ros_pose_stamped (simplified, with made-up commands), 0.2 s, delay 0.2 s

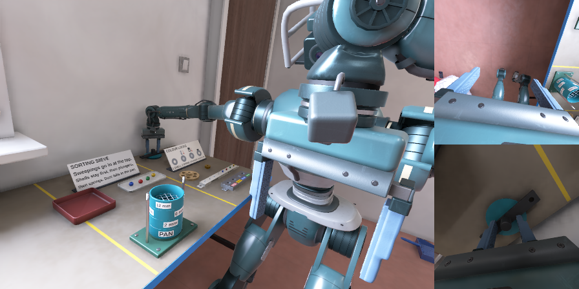R 45 -791 35, -1 1 -100, 94 -35 -1, 42. L 457 150 291, 0 0 -100, 0 -100 0, 110. Base. Camera 685 210 439, -72 -63 -28, -67 73 10
right_pose: {position: {x: 0.0447, y: -0.7907, z: 0.0349}, orientation: {x: -0.822, y: -0.570, z: 0.000, w: 0.004}}
right_gripper: {position: 0.0422}
left_pose: {position: {x: 0.4574, y: 0.1504, z: 0.2906}, orientation: {x: 1.000, y: 0.000, z: 0.000, w: 0.000}}
left_gripper: {position: 0.1100}
base: {forward: 0.0000, left: 0.0000, turn_left: 0.000}

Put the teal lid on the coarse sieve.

right_pose: {position: {x: 0.0445, y: -0.7904, z: 0.0347}, orientation: {x: -0.822, y: -0.570, z: 0.000, w: 0.004}}
right_gripper: {position: 0.0152}
left_pose: {position: {x: 0.4573, y: 0.1505, z: 0.2906}, orientation: {x: 1.000, y: 0.000, z: 0.000, w: 0.000}}
base: {forward: -0.0002, left: 0.0000, turn_left: 0.000}
